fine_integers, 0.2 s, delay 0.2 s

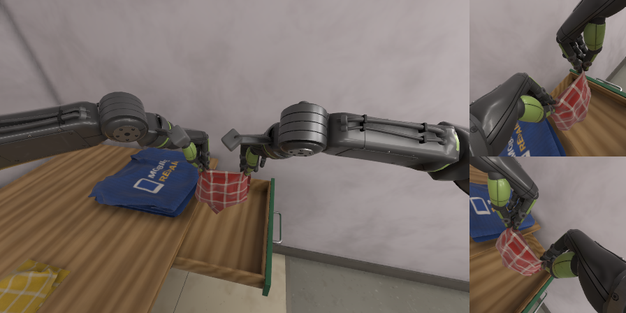R 467 -31 992, 10 15 -98, 95 27 14, 0, tips 14 42 124, 22 52 126, 4 52 124, -13 47 122, -28 49 109. L 483 83 994, 6 -16 -99, -84 53 -14, 0, tips 15 -40 125, 22 -51 126, 4 -49 126, -13 -47 121, -27 -49 109. Base. Head 0 36. Camera 113 -1 1295, 81 0 -59, 0 -100 0
46692,-3067,99204,-18771,-24942,-2806,0,1375,4236,12412,2165,5210,12620,368,5175,12372,-1268,4730,12193,-2794,4922,10929,48287,8348,99365,14862,-27323,2618,0,1498,-3954,12473,2202,-5128,12599,433,-4862,12601,-1260,-4721,12130,-2724,-4899,10929,0,0,0,3,6284

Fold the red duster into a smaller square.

46474,-3010,99289,-18786,-24963,-2820,58,2094,8173,10046,1823,2487,11300,478,4413,11993,-1264,4801,12185,-2777,4976,10925,48094,8490,99451,14871,-27316,2637,0,2091,-8114,10038,1779,-2462,11207,549,-3580,11803,-1260,-4723,12134,-2716,-4896,10929,1188,-200,-326,5,6302
